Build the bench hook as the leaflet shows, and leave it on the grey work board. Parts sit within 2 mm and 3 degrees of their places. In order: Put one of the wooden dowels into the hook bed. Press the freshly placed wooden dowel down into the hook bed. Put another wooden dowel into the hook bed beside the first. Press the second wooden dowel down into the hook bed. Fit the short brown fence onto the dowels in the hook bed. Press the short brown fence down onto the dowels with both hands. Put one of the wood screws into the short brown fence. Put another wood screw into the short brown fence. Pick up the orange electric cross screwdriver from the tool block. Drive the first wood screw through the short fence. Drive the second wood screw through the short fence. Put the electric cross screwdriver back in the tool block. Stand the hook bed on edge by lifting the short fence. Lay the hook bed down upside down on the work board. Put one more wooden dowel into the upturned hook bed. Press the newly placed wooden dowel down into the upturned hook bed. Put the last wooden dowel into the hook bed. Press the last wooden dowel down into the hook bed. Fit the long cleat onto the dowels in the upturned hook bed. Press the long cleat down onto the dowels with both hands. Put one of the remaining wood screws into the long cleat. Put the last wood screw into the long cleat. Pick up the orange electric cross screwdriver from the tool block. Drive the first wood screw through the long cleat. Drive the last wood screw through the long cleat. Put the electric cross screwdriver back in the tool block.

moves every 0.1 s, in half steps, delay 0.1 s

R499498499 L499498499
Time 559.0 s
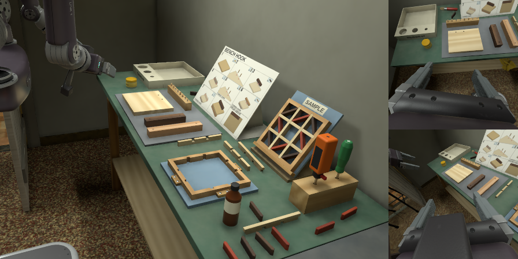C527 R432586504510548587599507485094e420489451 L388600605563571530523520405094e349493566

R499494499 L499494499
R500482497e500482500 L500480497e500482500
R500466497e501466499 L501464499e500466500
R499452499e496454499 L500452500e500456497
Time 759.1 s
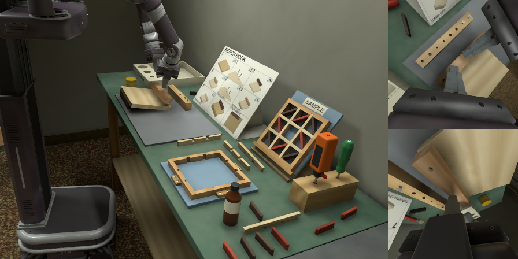C527 R475639623482588543402482497000e448532580 L471634637529589465448484416000e430516654

R516496463496534498500 L501516494
R512498472498526499500 L498506499
R508500479499516497500
R504498488499508497500
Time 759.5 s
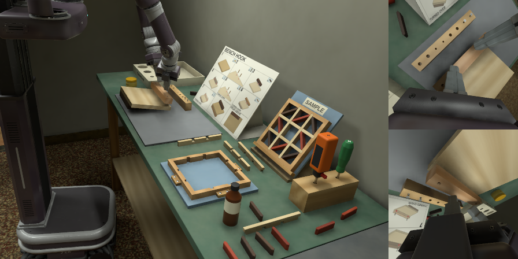C527 R478639616494589545403483519000e448528575 L472637636530589465448484416000e431521652

R499498497
R497498501500500500500
hold
hold
hold
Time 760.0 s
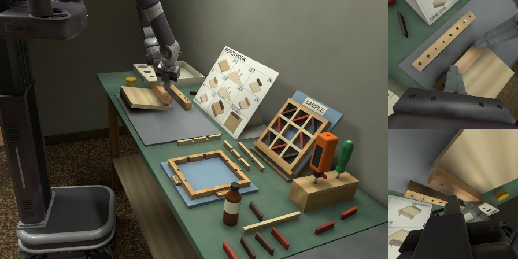C527 R479639615495589544404484522000e448528575 L472637636530589465448484416000e431521653

hold
R497498501
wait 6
R496502498 L496502498
R496508500 L495506497
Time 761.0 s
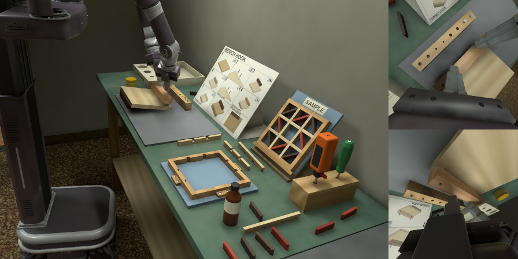C527 R479639615495589544404484522000e448528575 L472637636530589465448484416000e431521653

R494512499 L494512495
R495516497 L494516495
R495516497 L495516497
R495514497 L496514498
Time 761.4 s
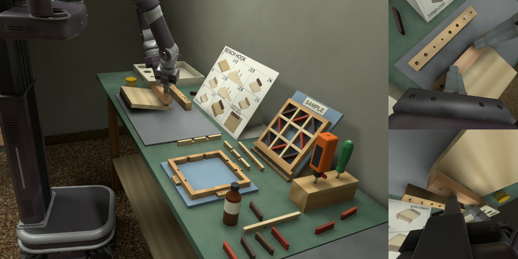C527 R478642615495589544404484521000e448530575 L471641636530589465448484416000e431524652

R493518496 L495516497
R492524498 L493522496
R492526498499500502500 L493524496
R490528497 L493528496
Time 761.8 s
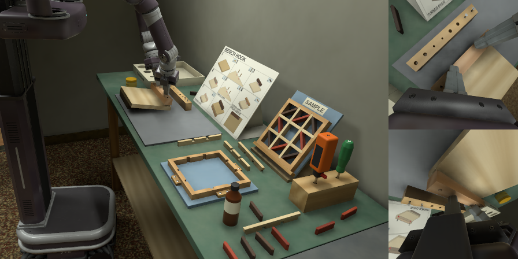C527 R478644615496589545404485522000e448532575 L471642636531588465448485416000e430526652

R490528497 L493528496
R490528497 L493526496
hold
R492524498498500504500 L493524496
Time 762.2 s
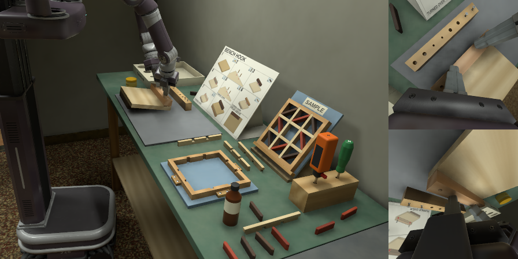C527 R478645615496589545404485522000e448534575 L471643635531588465448485416000e430528652

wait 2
R492526498 L493526496
hold
R490528497 L493528496
hold
L493528496
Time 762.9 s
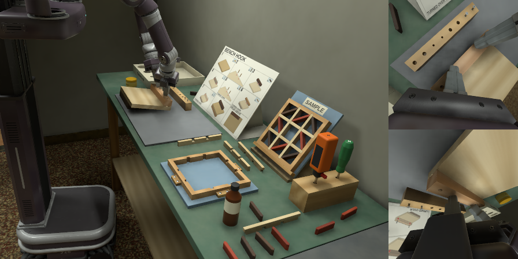C527 R478645615496589546404484522000e448534574 L471644635531588465448485416000e430528652

hold
hold
L491528496
R490528497
L491530496
R490530497
L491530496
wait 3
L491530496
hold
R490530497 L491532496
hold
hold
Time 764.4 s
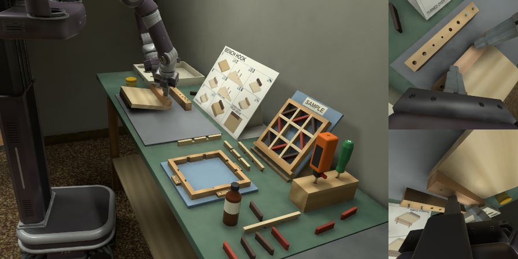C527 R478645615496589546404485522000e448535574 L471644635532588465448485416000e430528652

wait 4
R490530497 L491532496
hold
hold
hold
R492518498 L493522496
R496504498496500503523 L495510497
R509484500498502499500 L497486501
R526464502500504496500 L498460504500500500540
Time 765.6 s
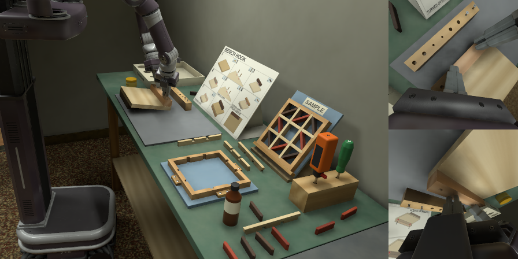C527 R478645615495589545404484522020e448534575 L471644635530589465448484416000e430528652

R555462501502510487500 L489438508499504493540
R579476499501516480500 L474430516499508488540
R582494496501518480500 L462426523498512486536
R572506498502516483500 L453424526496514482500
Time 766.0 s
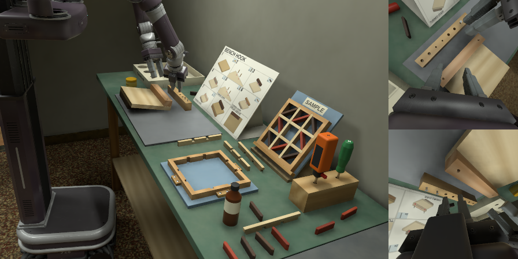C527 R492639615508589545405493530023e449530574 L468630639534586463444487418064e426517654

R546514498501510489500 L450424529495516479500
R517514497501504494500 L447424529495516479500
R503508499 L446426527496516482500
L450430524496516482500
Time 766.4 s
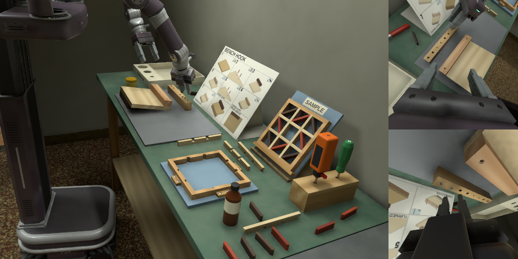C527 R500642615517588545407499536023e450536573 L457613646543579457434495425075e413503661

L462446517496512487500
L477464511497508492500
L488482505
hold
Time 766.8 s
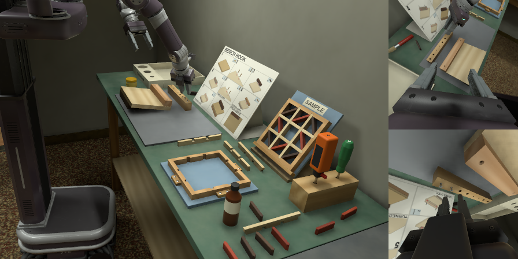C527 R500642615517587545407499536023e450536573 L450602650546575452428500430075e404494665

hold
hold
L496500498501500498500
hold
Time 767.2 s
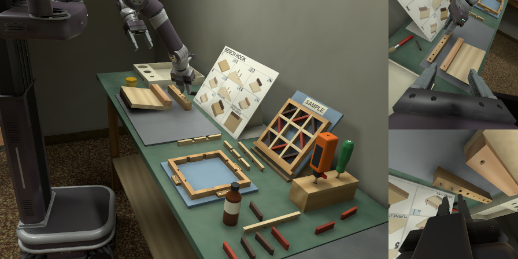C527 R500642615517587545407500536023e450536573 L450602650546575452428500430075e403494665

hold
hold
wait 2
R498504499
R498512499500502500500
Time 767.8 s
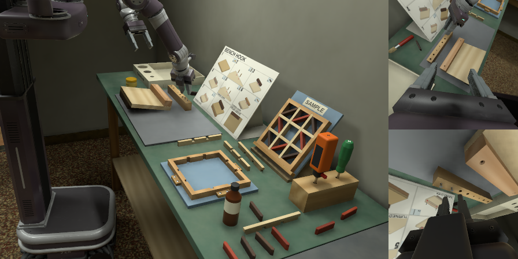C527 R500642615517587545407500536023e450536573 L450602650547574452428500430075e403494665

R497518496
R497524496
R498518499
R498510499
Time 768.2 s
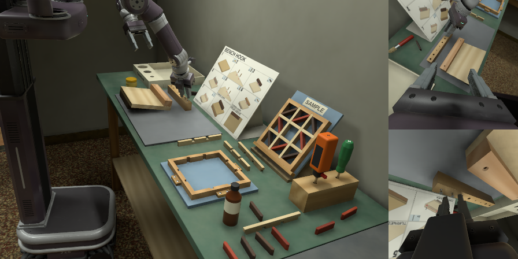C527 R500647615517588545407499537023e450540573 L450602650547574452428500430075e403494665

R496504498
hold
hold
R501498498500500500477
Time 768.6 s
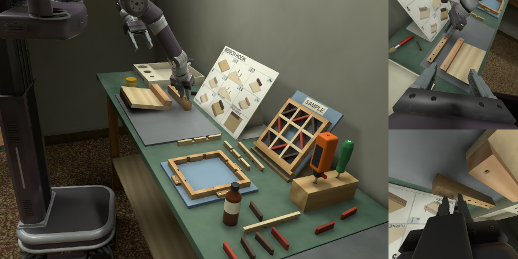C527 R500648615517588545407499537023e450542573 L450602650547574452428500430075e403494665

hold
R496500498
hold
hold
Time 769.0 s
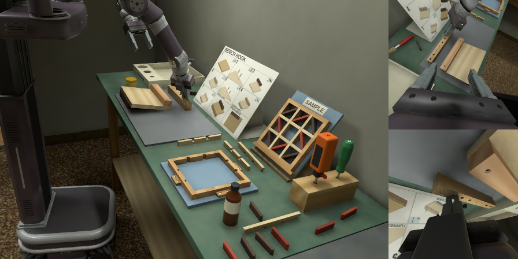C527 R501647615517588545407499537006e450542573 L450602650547574452428500430075e403494665

hold
R498488499
R498474499
R498456499
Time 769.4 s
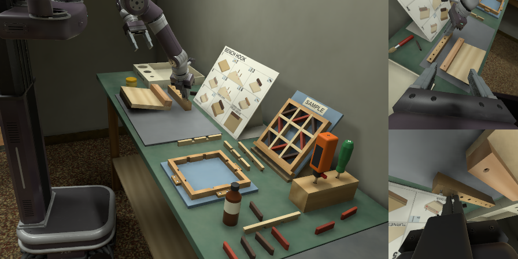C527 R501646615518588545407500537006e450541573 L450602650547574452428500430075e403494665

R495444502
R478448513499500502500
R458458526497500505500
R437474540496500509500
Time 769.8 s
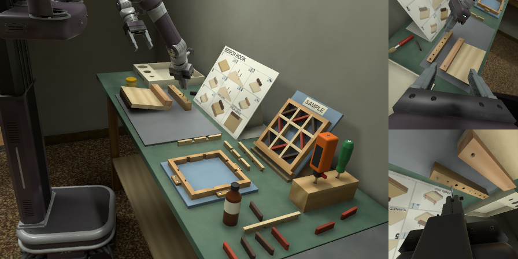C527 R497636617517588544407499537006e449530574 L450602649547574452428500430075e403494665

R419486554496500512500 L498498499
R412490559496500513500
R410492560496500513500
R412492559496500512500
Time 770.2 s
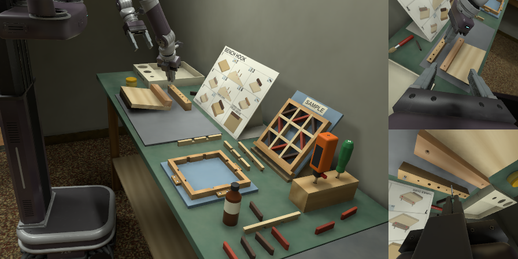C527 R480632629510591541408493538006e443522583 L450602650547574452428500430075e403494665

R417492555496500512500
R435492541497498510500
R455494527498498508500
R476498513
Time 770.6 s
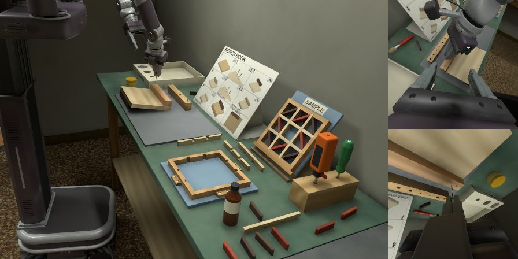C527 R465631640503592538408487538006e437517593 L450602650547574452428500430075e403494665

hold
R499498497
hold
hold
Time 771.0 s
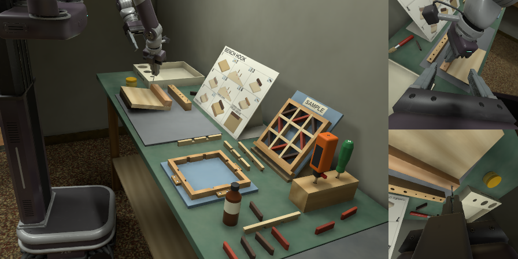C527 R463631641502592538409486538006e436517595 L450602650547574452428500430075e403494665

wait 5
R497498496
hold
R499498497
hold
hold
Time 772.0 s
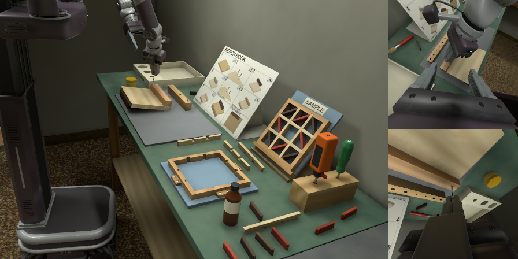C527 R463631641502592538409486538006e436517595 L450602650547574452428500430075e403494665

R501502503
R504506511
R509512522501502498500
R510516530
R507514526
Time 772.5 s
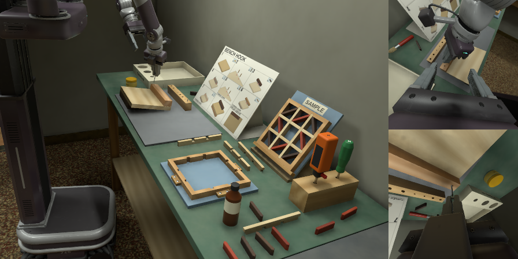C527 R464633644502592538409486538006e437519597 L450602650547574452428500430075e403494665

R505510516
R502508505
R498506499
R497508496
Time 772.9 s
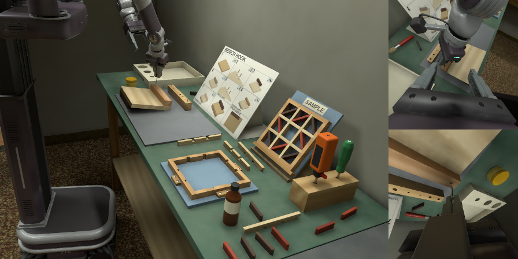C527 R466636648502592538409486539006e437524599 L450602650547574452428500430075e403494665

R496510498
R496508498
R496504498
hold
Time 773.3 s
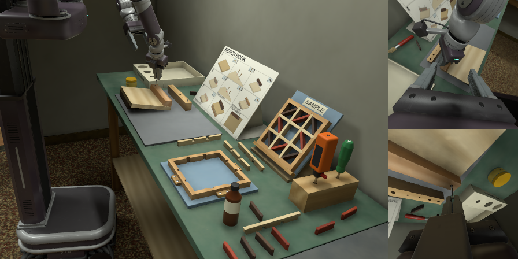C527 R465638648502592538409486539006e437526599 L450602650547574452428500430075e403494665

hold
R499498497
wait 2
R497504496
R496510496
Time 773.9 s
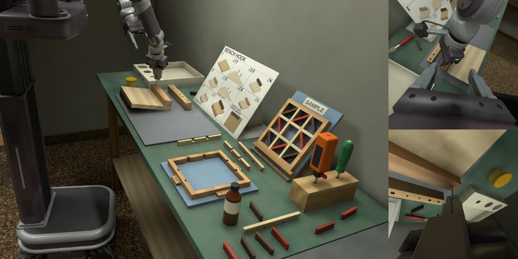C527 R465639648503592538409486539006e437526599 L450602650547574452428500430075e403494665

R496516496
R495520497
R495518497
R496514496500500500517
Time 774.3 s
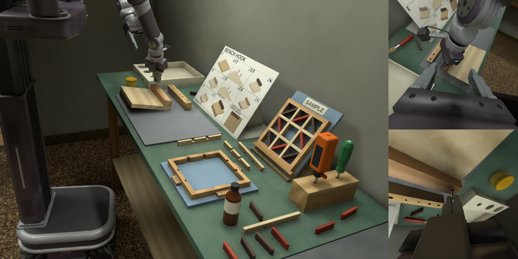C527 R465642648502592538409486539006e437530599 L450602650547574452428500430075e403494665

hold
hold
hold
hold
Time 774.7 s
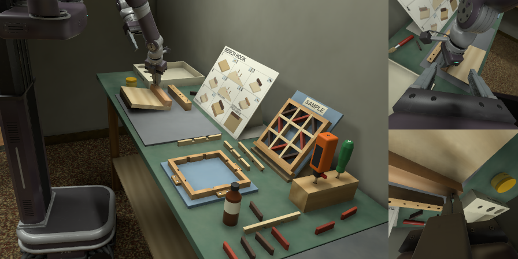C527 R464644647502592538409486539006e437531599 L450602650547574452428500430075e403494665

hold
hold
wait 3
R501488498
R504478497
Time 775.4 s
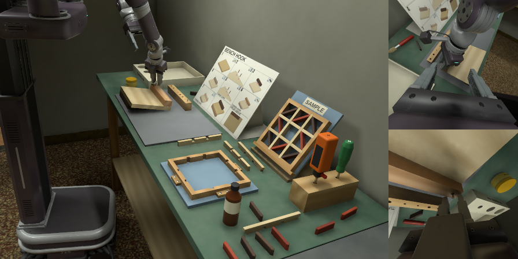C527 R464644647502592538409486539023e437531599 L450602650547574452428500430075e403494665

R516472486501500498500
R530472471502498496500
R547482452504498493500
R561492437504500491500
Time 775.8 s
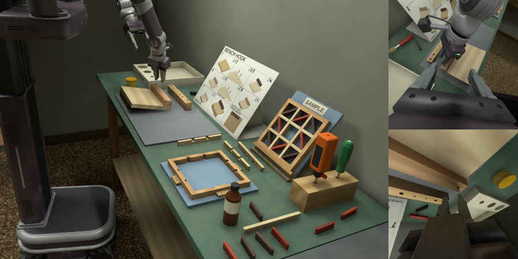C527 R470639643504592539408488538023e438527597 L450602650547574452428500430075e403494665

R565496428502500492500
R567498424503500490500
R566500426503500490500
R566500426503500490500
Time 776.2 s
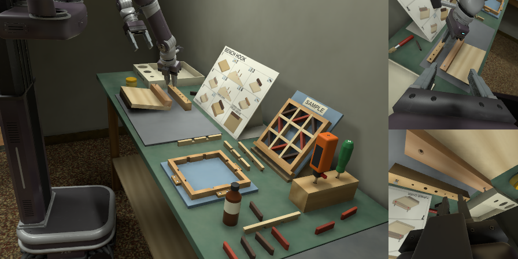C527 R485638628510590542408493537023e444528585 L450602650547574452428500430075e403494665

R566498426504500491500
R564498429504500491500
R552506441502500492500
R539512457501500494500
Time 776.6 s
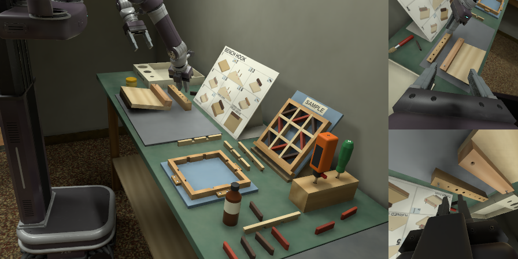C527 R499639612516588545407498537023e450531573 L450602650547574452428500430075e403494665

R521514477
R504512491
R499506497
R498500499
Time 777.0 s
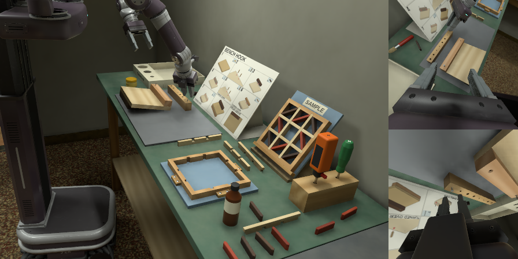C527 R503642608517588545407499537023e452536569 L450602649547574452428500430075e403494665

hold
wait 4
R497498501
hold
hold
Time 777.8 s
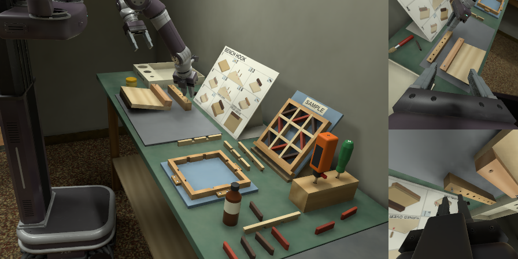C527 R503642608517588545407499537023e452536569 L450602650547574452428500430075e403494665

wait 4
R498504499
R498510499
R498516499501498498500
R498520499
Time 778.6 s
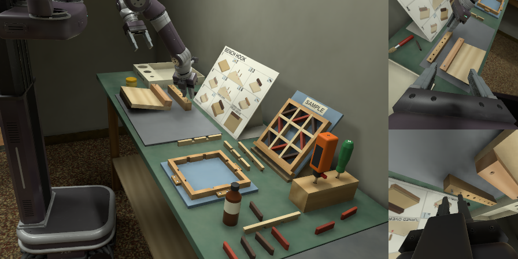C527 R503644608517588545407499537023e452538569 L450602650547574452428500430075e403494665

R498516499
R498510499
R498504499
hold
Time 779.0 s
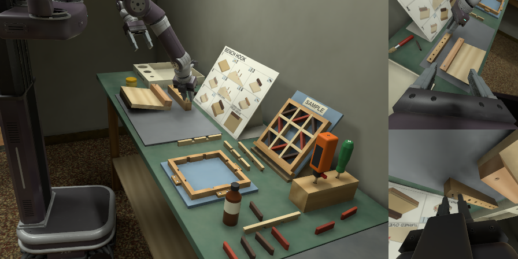C527 R503647608517587545407500536023e452542569 L450602650547574452428500430075e403494665

hold
R498498499500500500477
hold
hold
hold
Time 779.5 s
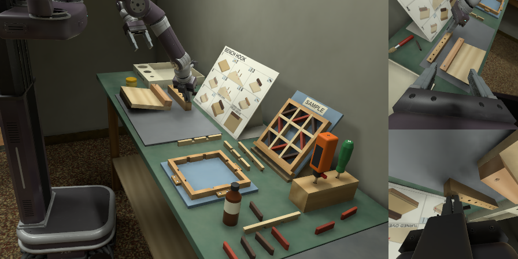C527 R503648608517588545407500536006e452542569 L450602650547574452428500430075e403494665

hold
hold
R496488498
R496478498
R498464499
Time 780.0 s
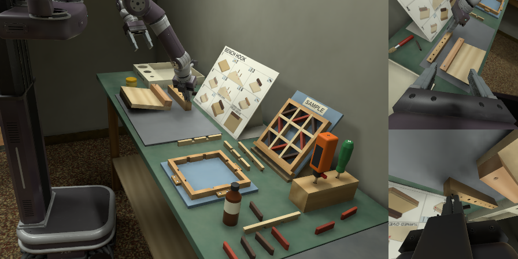C527 R503646608517587545407500536006e452541569 L450602650547574452428500430075e403494665

R496454498
R489450495499500502500
R476454490497500505500
R455464482495502511500
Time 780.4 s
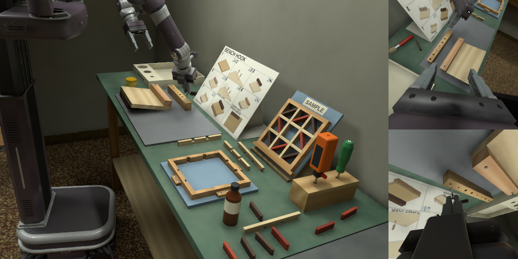C527 R502636608517588545407499536006e452532569 L450602650547574452428500430075e403494665

R435476474495502515500
R423484470494500517500
R422488468493500519500e484464492 Le498500499
R438490476495500515500
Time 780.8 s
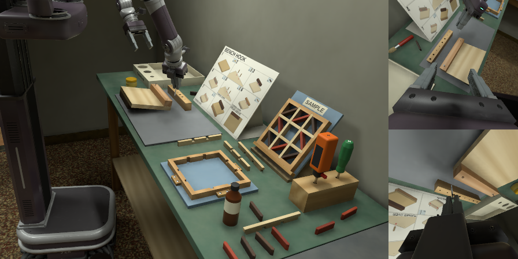C527 R488632602508591541408491538006e449520568 L450602650546574452428500430075e403494665

R459494484496500512500
R478498491
hold
hold
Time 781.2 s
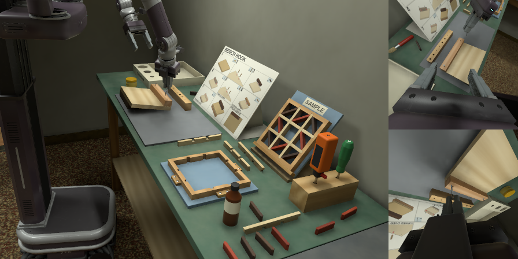C527 R481631599502592538409486538006e447516567 L450602650547574452428500430075e403494665

hold
hold
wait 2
R502502505
R504506513
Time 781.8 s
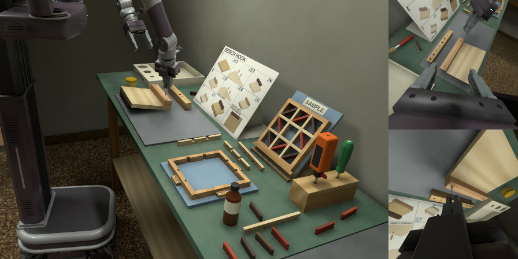C527 R481631599502592538409486538006e447516567 L450602649547574452428500430075e403494665

R505512525
R508516533
R504516527
R503512517499500497500
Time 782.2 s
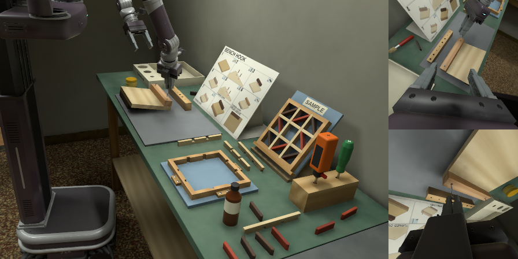C527 R483634605502592538409486538006e448520570 L450602650547574452428500430075e403494665

R501508507
R499506502
R496508498
R496510496
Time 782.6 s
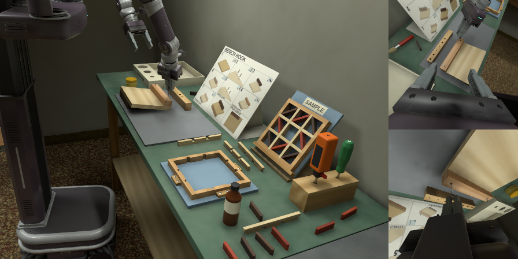C527 R483637607503593538408487538006e448522572 L450602650547574452428500430075e403494665

R497508496
R496504498
R496502498
R498500499
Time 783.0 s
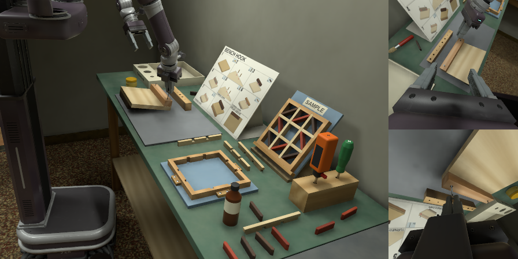C527 R482638607502593538408487538006e448524572 L450602650547574452428500430075e403494665

hold
hold
R496504498 L499504502496496503500
R496510498 L496510507493490505500
R495516497 L496520513489484508500
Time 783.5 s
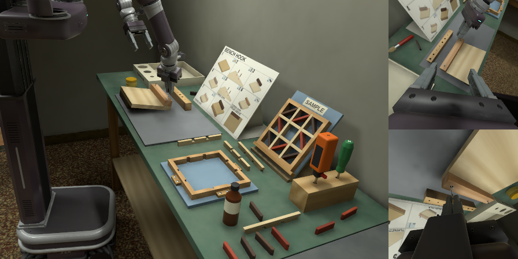C527 R482639607502593538408487538006e448525572 L450603650546574452429499430075e403495665

R495520497 L497528519487478512500
R495520497 L496532522485474513500
R496512498500500500517 L496532522484472514500
R496504498 L496532522484472514500
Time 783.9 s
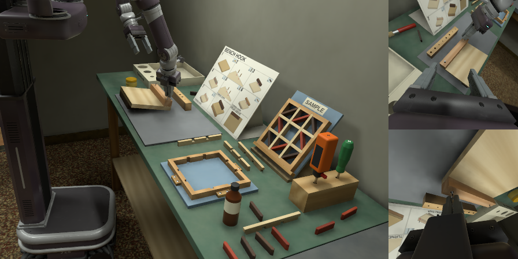C527 R482643606502593538408487538006e448529572 L449609654548573451441486420075e405500671

R499498497500500500540 L496532522485472513500
R501488498501500498540 L496534522485472513500
R502474501501500498527 L496534522486472515500
R504458502 L494532521486474515500
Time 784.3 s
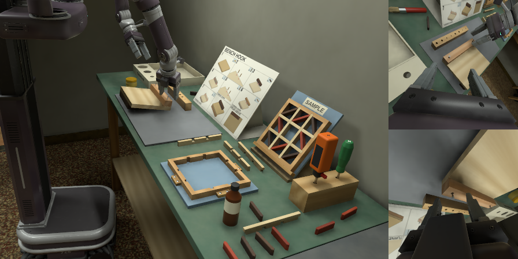C527 R482643606503592538408487538063e448529572 L449617659551572452462469413075e407508677

R504446502 L496528521487476513500
R502450501 L497522514491480509500
R500462500 L497514510495486506500
R499480497 L496506503496494503500
